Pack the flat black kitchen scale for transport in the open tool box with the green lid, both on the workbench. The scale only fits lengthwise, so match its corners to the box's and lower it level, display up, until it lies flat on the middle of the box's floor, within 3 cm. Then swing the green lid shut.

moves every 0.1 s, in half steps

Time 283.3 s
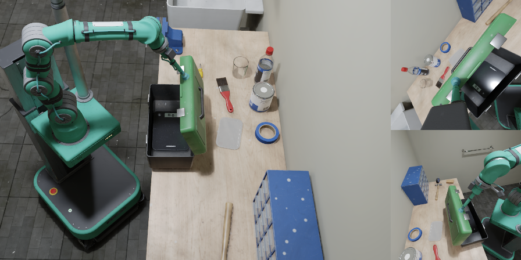C557 R508831523549587502444533424000e379762499

R417534496498502498500
R427532497499502487500
R437534497498502481500
R443536498498502481500
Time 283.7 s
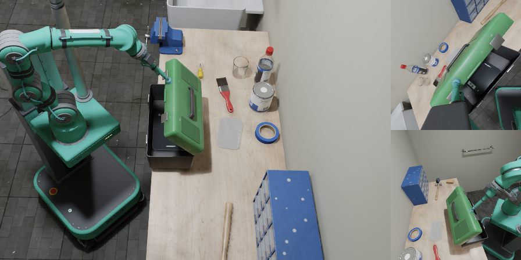C557 R492839522560580500447540425000e359765492

R446540496498502479500e423524457
R449542497498502479500
R453544498500502482500
R458546497500502482500
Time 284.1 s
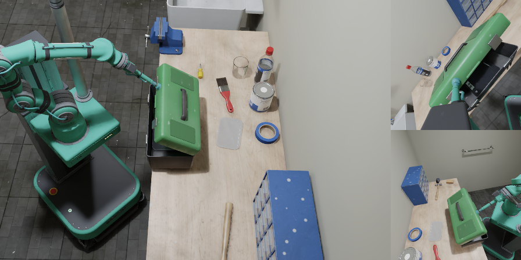C557 R481848522574568498454548426000e344772482

R462548498500502482500
R467548499501502484500
R474548498501502484500
R476550499501500484500e498538453
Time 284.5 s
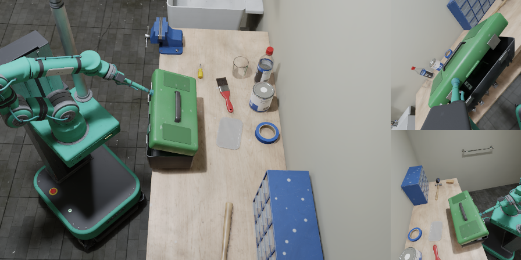C557 R474859522584555498462556426000e339783470

R478552499501500484500
R482552498501500484530
R486544499501500488500
R492536500502500492500
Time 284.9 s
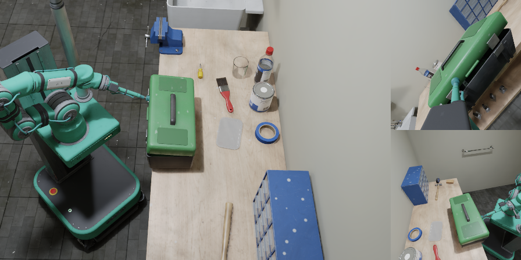C557 R470870521590543499470561427040e341793461

R496522501501500496500
hold
hold
hold
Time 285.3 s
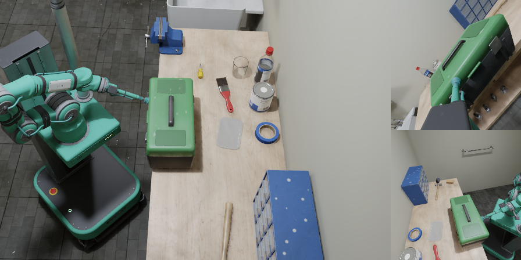C557 R469872522591542499471562427040e343796459

R498478491500502510500
R488458487500502518500
R486448487499500522500
R489446485499500522500
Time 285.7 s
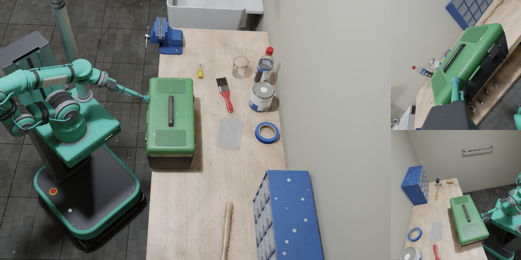C557 R467863519585553499463557427040e337790459

R489446485499500522500e463478519
R491448486497500522500
R496446483499500522500
R497446483499502524500
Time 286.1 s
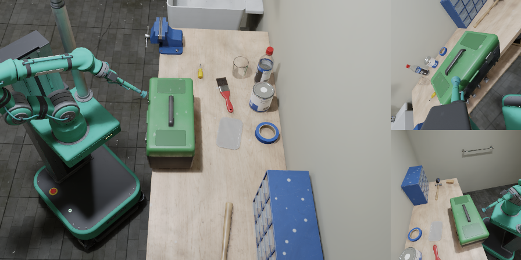C557 R465851516574567498454550427040e328785466

R496444483499502524500
R496444481499500524500
R498446481499500524500
R497452485497500522500
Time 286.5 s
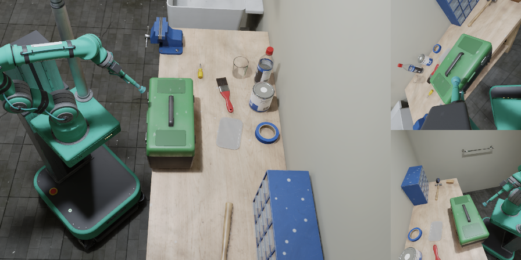C557 R464839512561579498445540427040e327778478

R498468489497500514500
R499486494499500506500
hold
hold
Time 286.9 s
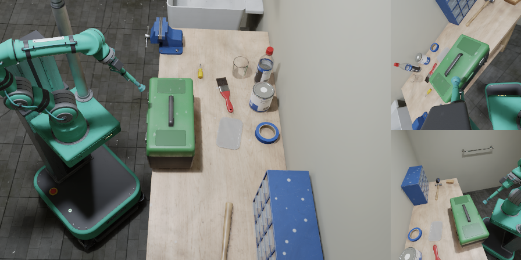C557 R464837511557582497444537426040e329775482

hold
hold
hold
hold
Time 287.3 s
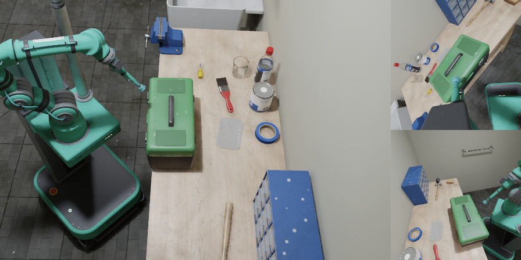C557 R464837511558582497444537426040e330775481

hold
hold
hold
hold
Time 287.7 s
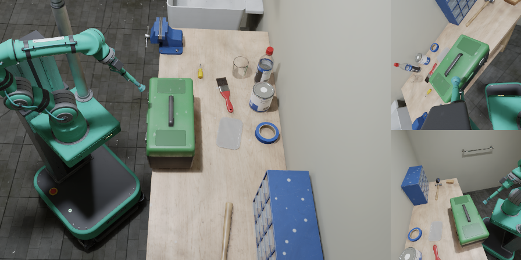C557 R464837511558582497444537426040e330775481

done
